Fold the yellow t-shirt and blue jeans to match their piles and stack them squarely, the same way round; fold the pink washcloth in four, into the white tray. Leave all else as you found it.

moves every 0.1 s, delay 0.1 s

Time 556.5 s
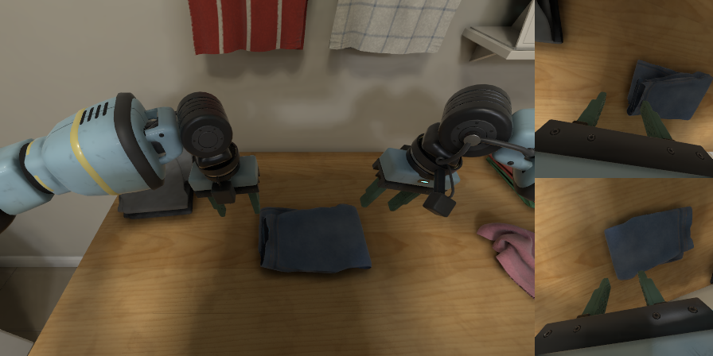C545 R553596325480596517402479499049e625547270 L485604324514599507599486498061e406555290 E500545

L505500486 B513505500
L505500487 B513505500
L504500488 B513504500
L504500489 B512504500
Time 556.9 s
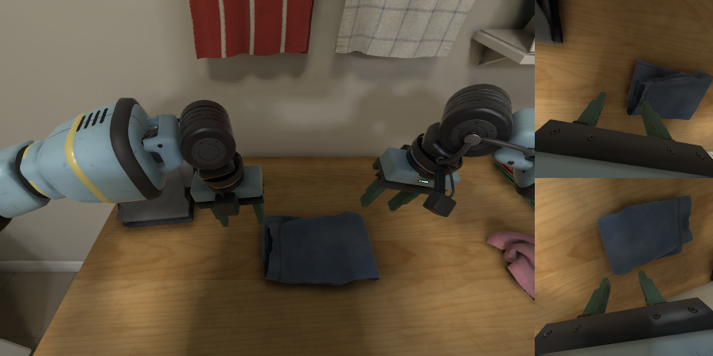C545 R553596325480596517402479499049e625547270 L487603318515599507599485498061e406555290 E500545

L504500490 B510504500
L504500491 B508503500
L503500492500500501500 B507502500
L503500494 B506502500
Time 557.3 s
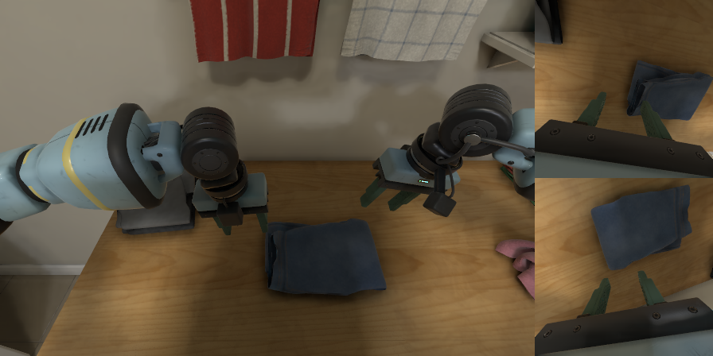C545 R553596325480596517402479499049e625547270 L489603314515599507599485498061e407556290 E500545

L502500496 B505502500
L500500497 B503501500
L500500498
hold
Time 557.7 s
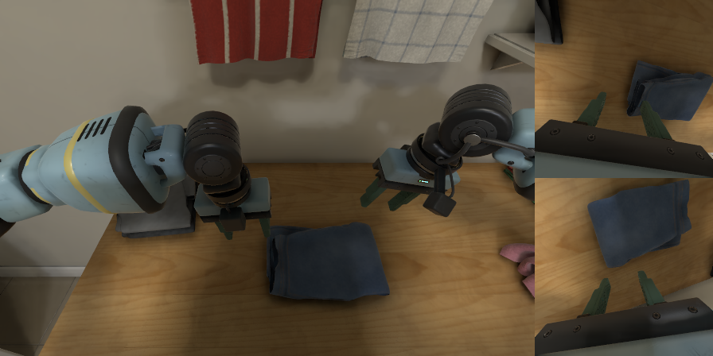C545 R553596325480596517402479499049e625547270 L490604312514599507599486498061e407556290 E500545

hold
hold
hold
L504503500
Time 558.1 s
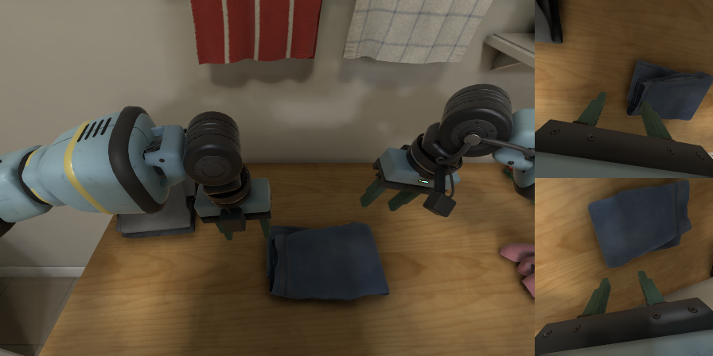C545 R553596325480596517402479499049e625547270 L490604311514599507599486498061e407556291 E500545

L509505500499500501497
L511507501
L511508502498499501500
L512510501
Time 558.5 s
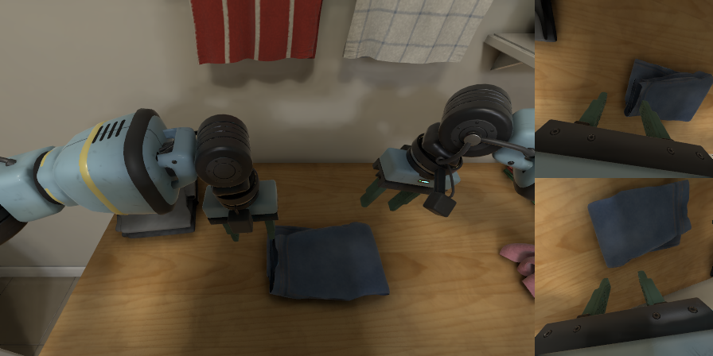C545 R553596325480596517402479499049e625547270 L493605312513599506599487499058e410557292 E500545

L512511501498500501497
L511512501498500501500
L510513500498499501500
L507514500
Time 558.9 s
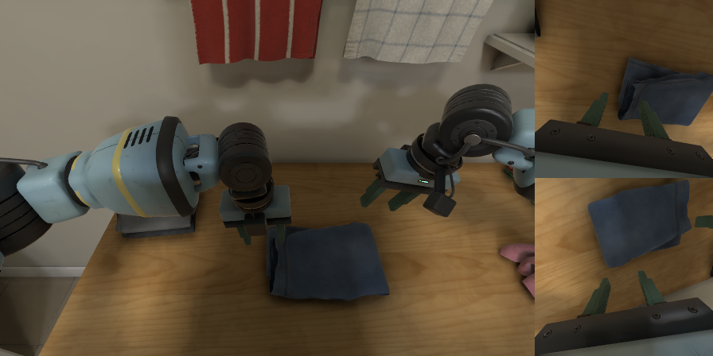C545 R553596325480596517402479499049e625547270 L498610312511599503599489500055e417559293 E500545

L505515501499500501496
L504516501
L505516501
L504516500
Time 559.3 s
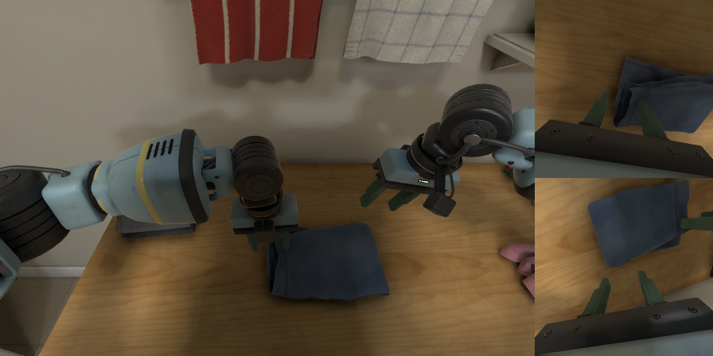C545 R553596325480596517402479499049e625547270 L501617312510600501600490500051e420563293 E500545

L502515500499500499500
L501514500
L501513500500500500497
L501512500e502502500
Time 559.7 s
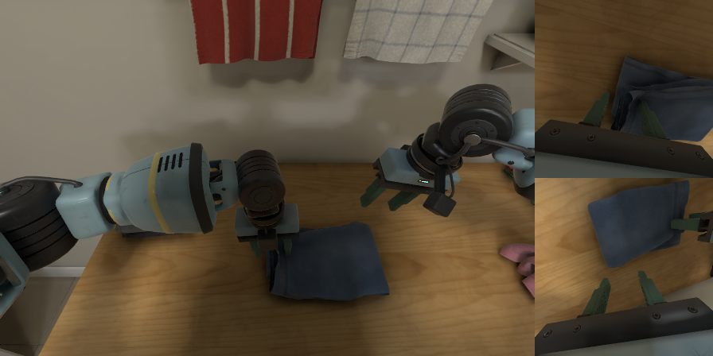C545 R553596325480596517402479499049e625547270 L502623313511599500599489500051e421567292 E500545

L500510500
L500508500
L500509500500500500493
L501507500500500499500
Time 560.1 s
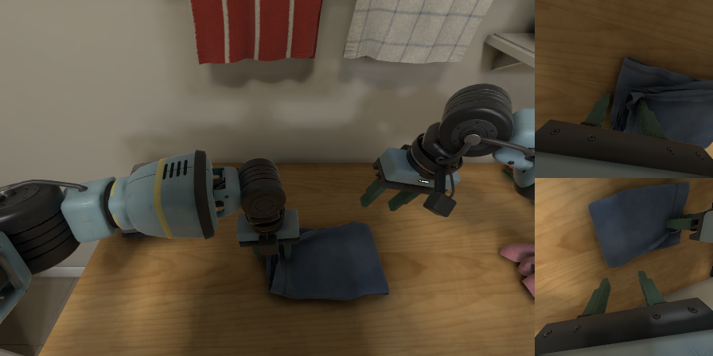C545 R553596325480596517402479499049e625547270 L502627313511599500599489500048e422568292 E500545

L501506500499500498492
L502506500499500497500
L501506500500499498491
L502506500500499498500
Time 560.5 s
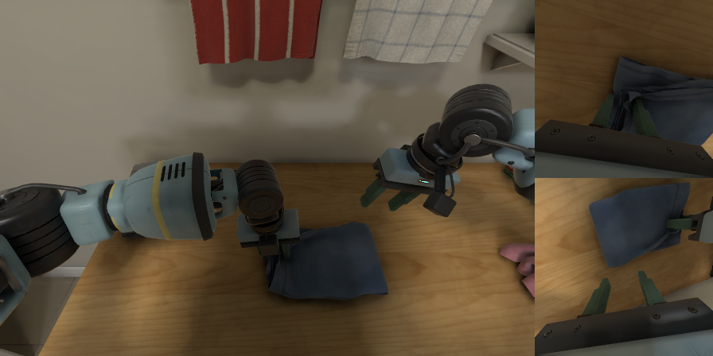C545 R553596325480596517402479499049e625547270 L504627313516599500599484500034e421569292 E500545

L502507500499500497491
L503506500499500497500
L503507499500500497490
L504507499500500497500
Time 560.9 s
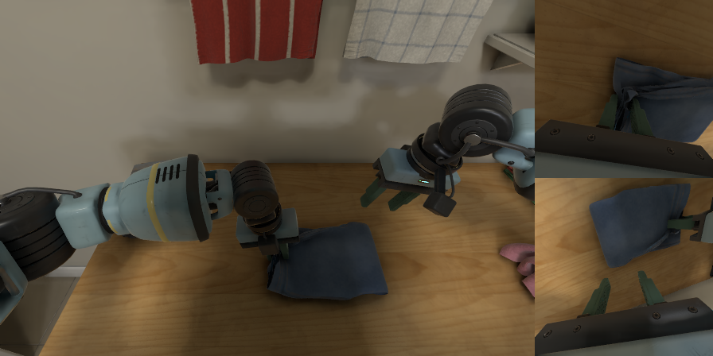C545 R553596325480596517402479499049e625547270 L505627313521598500598479501022e419570291 E500545

L503508499499500498491
hold
L501508499500500500493
L501508499500500500493
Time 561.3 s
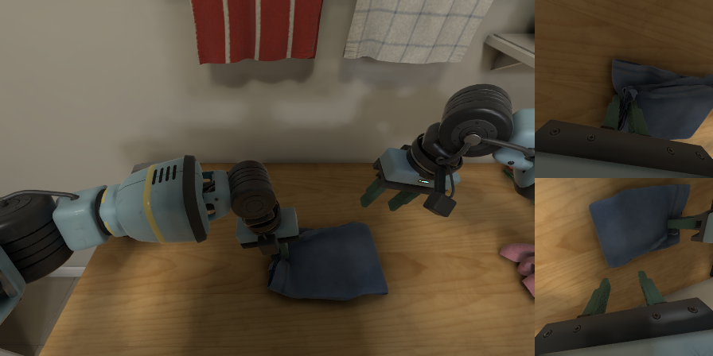C545 R553596325480596517402480499049e625547270 L506627313525597500597475501015e419571291 E500545

L501509499499500501493
hold
L501508499
hold
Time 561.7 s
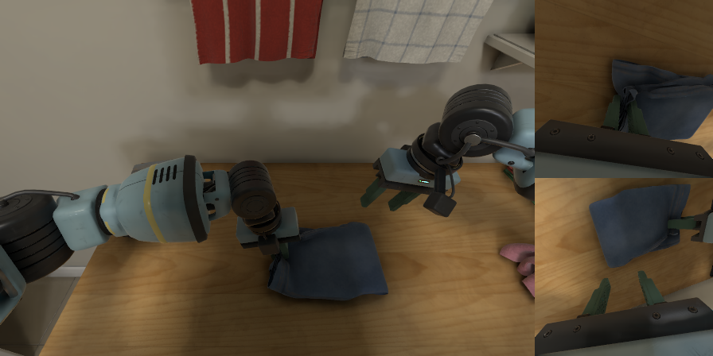C545 R553596325480596517402479499049e625547270 L506626313524597501597476501014e419571291 E500545

L501508499
L501504499500500500500
L501500499
L501496499501500500500
L501491499
L500488499501500500500
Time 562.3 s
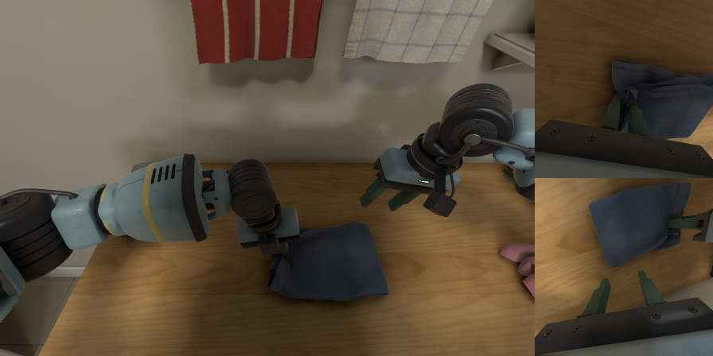C545 R553596325480596517402479499049e625547270 L506625313524597501597476500014e418570290 E500545

L500486500501500500500
L500488500501500500500
L500490500
L500494500
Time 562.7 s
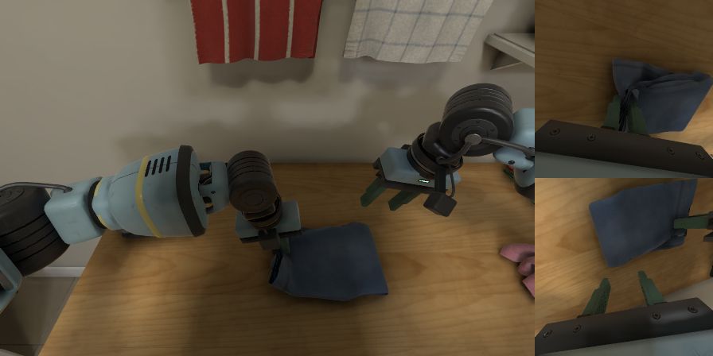C545 R553596325480596517402479499049e625547270 L506620313524597503597476500013e418568291 E500545

hold
hold
hold
L501495500501500500500
L501490500e500492502
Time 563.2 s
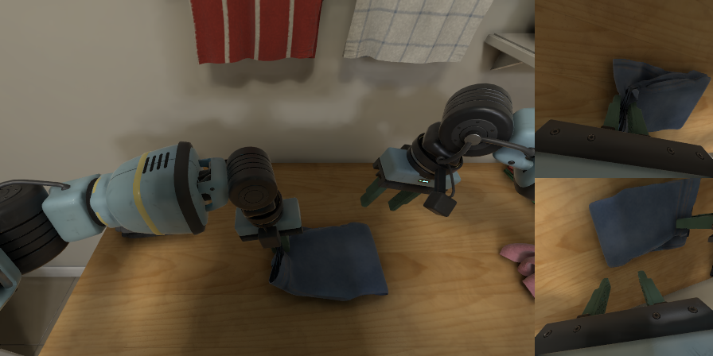C545 R553596325480596517402479499049e625547270 L506618313524597503597476500013e418567291 E500545

L501487500501500500500e500490503
L501487500501500500500
L501485500501500500500
L501484500501500501500
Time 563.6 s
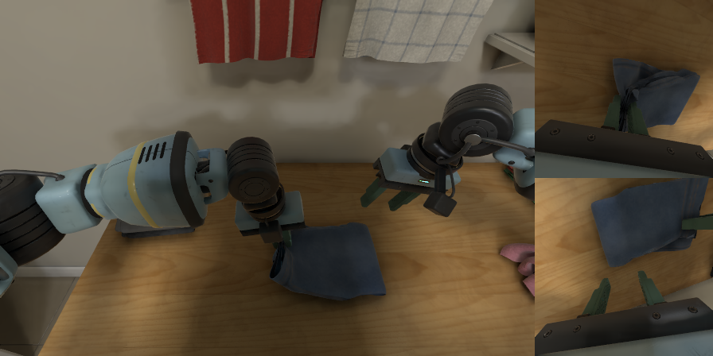C545 R553596325480596517402479499049e625547270 L507613313523597505597477500013e418564292 E500545

L501484499501500501500
L501483499501500500500
L501482500502499500500
L500481501502499501500
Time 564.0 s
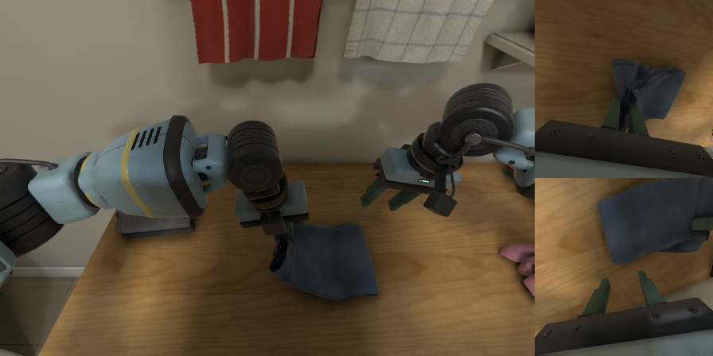C545 R553596325480596517402479499049e625547270 L507605312523597507597477499013e419560293 E500545

L500481500502500501500
L501481500
L500480500502501501500
L499480500503501502500
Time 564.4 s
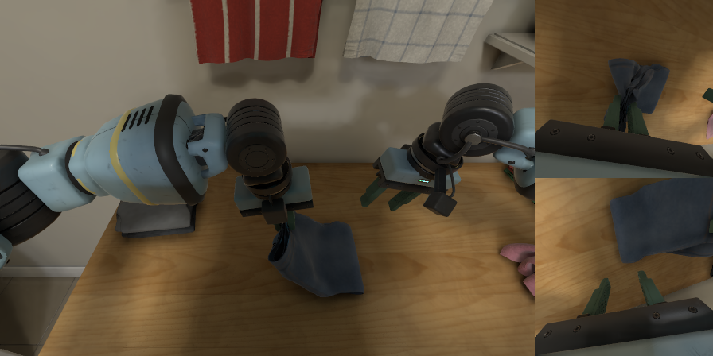C545 R553596325480596517402479499049e625547270 L507597313521597510598479499013e420555294 E500545

L497478500504502502500e501482502
L495477501504503502500e498482501
L493476502504503502500e497483500
L492476502504503502500
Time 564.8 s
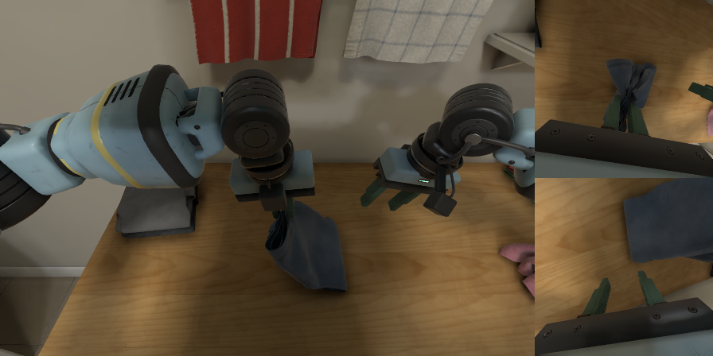C545 R553596325480596517402479499049e625547270 L506588313518597515598482495013e420549295 E500545

L490477501504503502500
L488478501505504503500
L487479502505504503500
L487481502504504503500
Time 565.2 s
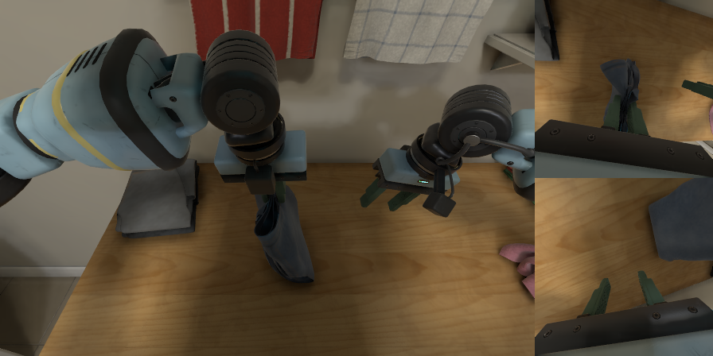C545 R553596325480596517402479499049e625547270 L501578314515597521598487489013e418543295 E500545

L486484502504506503500
L485486503504510504500
L483488503504513506500
L480488504504514507500
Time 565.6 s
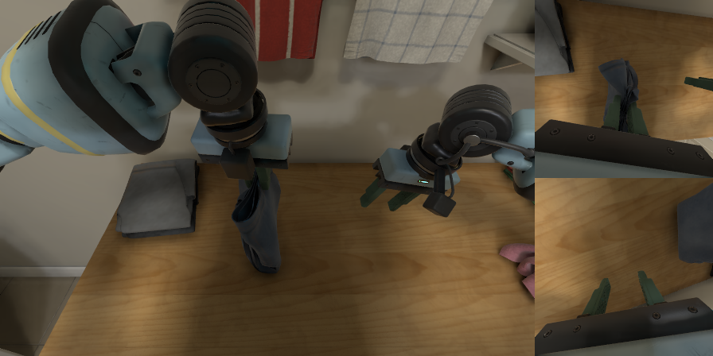C545 R553596325480596517402479499049e625547270 L495572315512596524597493477013e414538293 E500545

L477488504504514506500
L476489505504514506500e482492493
L474490505504514507500e481491492
L473491505503514507500e480493491
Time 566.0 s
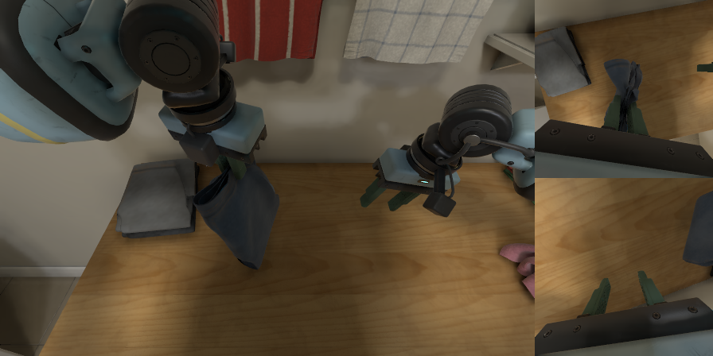C545 R553596325480596517402479499049e625547270 L485567317508596528590505457013e407535291 E500545

L472491505503514507500e478496490
L473492506504515506500e478497489
L474495505504514506500
L475495505504514506500
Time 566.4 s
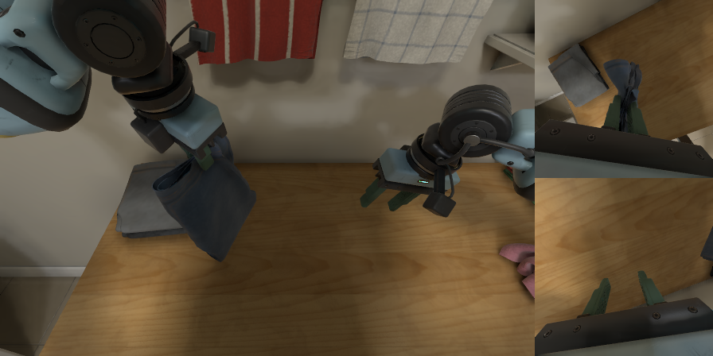C545 R553596325480596517402479499049e625547270 L472564320505595531578516439013e398533287 E500545

L476497505503514507500
L477498505502513507500
L478499505502511506500
L479500504501510505500
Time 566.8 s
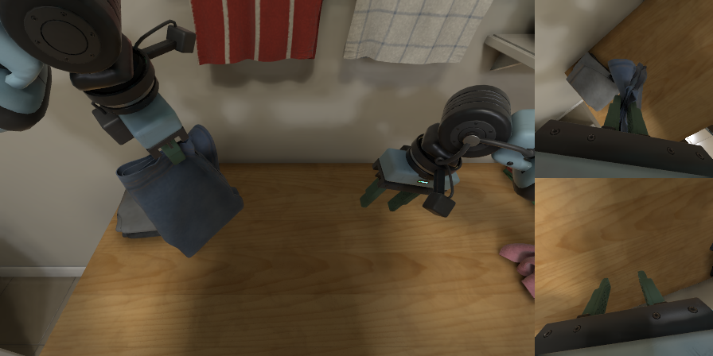C545 R553596325480596517402479499049e625547270 L462563322502594534562525426013e390533282 E500545

L480500504501510506500
L481499504501510506500
L482499504501510505500
L482499504501510505500
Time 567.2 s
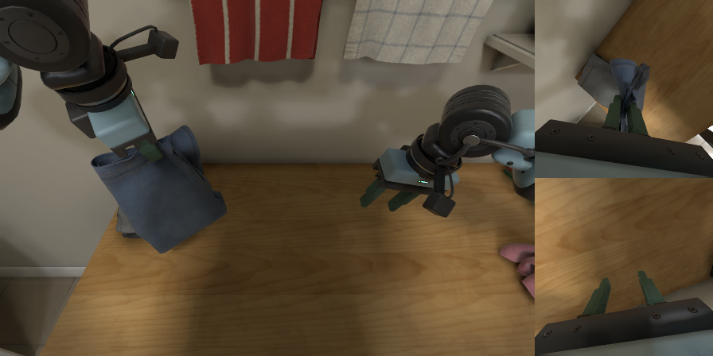C545 R553596325480596517402479499049e625547270 L453563324500594535548531418013e385534278 E500545

L483500504501509505500
L483499504500509505500
L484499503500509505500e492497492
L485499503501508505500e492497492
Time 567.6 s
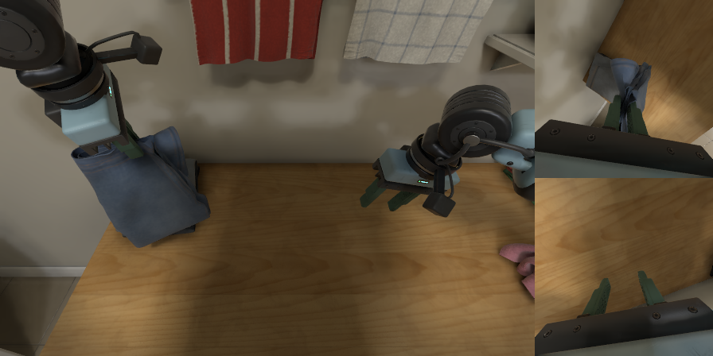C545 R553596325480596517402479499049e625547270 L445563325498594535534534412013e380535274 E500545

L487499503501507505500e492499493
L487499503501507504500
L488499503500507504500
L488499503500507504500
